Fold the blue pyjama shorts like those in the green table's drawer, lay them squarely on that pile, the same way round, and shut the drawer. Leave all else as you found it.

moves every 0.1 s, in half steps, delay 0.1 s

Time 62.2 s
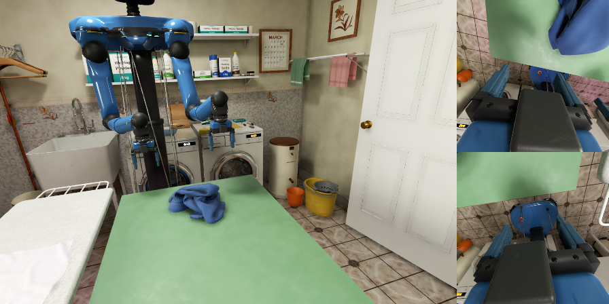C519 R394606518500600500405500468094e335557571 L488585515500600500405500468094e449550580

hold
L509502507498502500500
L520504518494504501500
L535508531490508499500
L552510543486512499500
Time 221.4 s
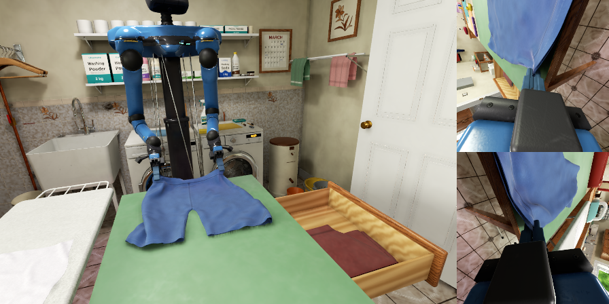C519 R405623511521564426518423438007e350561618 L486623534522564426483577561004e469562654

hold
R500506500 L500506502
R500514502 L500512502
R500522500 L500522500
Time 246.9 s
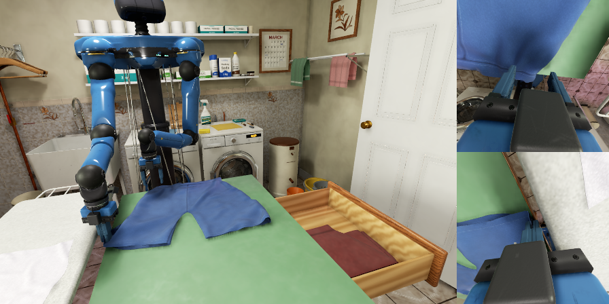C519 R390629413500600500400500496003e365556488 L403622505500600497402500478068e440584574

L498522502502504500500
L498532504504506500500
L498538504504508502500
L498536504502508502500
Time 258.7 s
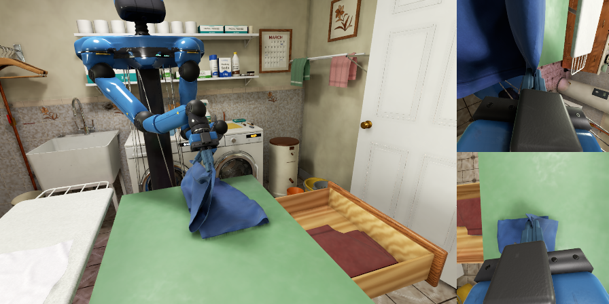C519 R481578432521582447407500463003e404547508 L452605517442571460423436500006e434583598

hold
hold
hold
hold
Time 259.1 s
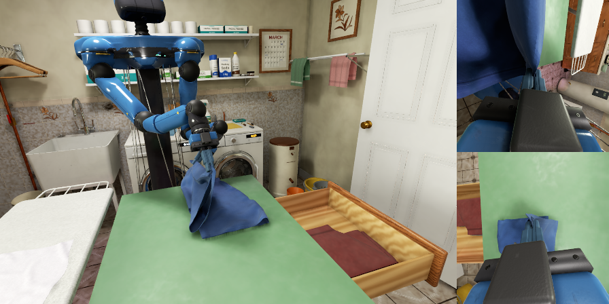C519 R481578432521582447407500463003e404547508 L452605517442571460423436500006e434583598

hold
hold
hold
hold
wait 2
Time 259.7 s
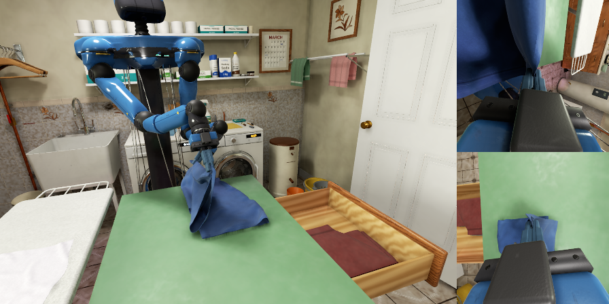C519 R481578432521582447407500463003e404547508 L452605517442571460423436500006e434583598

hold
hold
hold
hold
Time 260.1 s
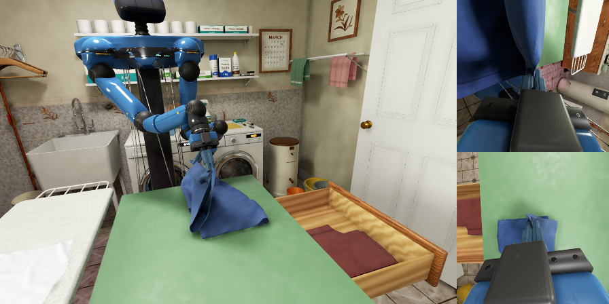C519 R481578432521582447407500463003e404547508 L452605517442571460423436500006e434583598

hold
hold
hold
hold
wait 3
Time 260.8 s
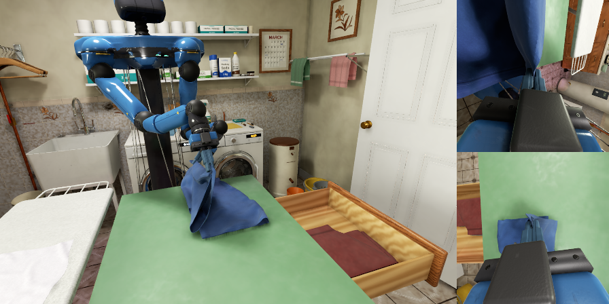C519 R481578432521582447407500463003e404547508 L452605517442571460423436500006e434583598

hold
R496500500 L496500500 B500501500
R494500499 L494500499 B501502500
R492498499 L492500499 B501503501
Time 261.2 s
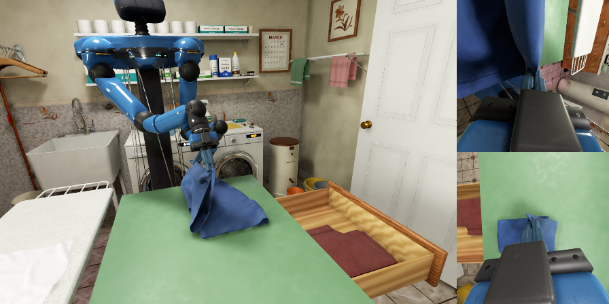C519 R480578432521582447407500463003e404548508 L452605517442571460423436500006e435583598

R490498499 L492500499 B501505501
R488500499 L490500499 B501506501
R486500499 L486498499 B502506501
R484500498 L484498500500502502500 B502507501
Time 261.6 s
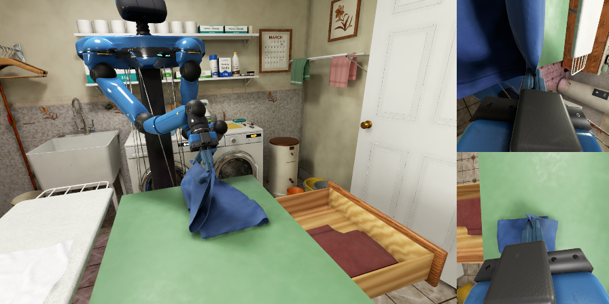C519 R481578432522582447407500463003e405550509 L452605517442571460423436500006e437582600

R480498496500502500500 L482498498 B502508501
R478498496 L480500498 B502509502
R476500496 L478500498 B502510502
R476500496 L478500498 B503511502
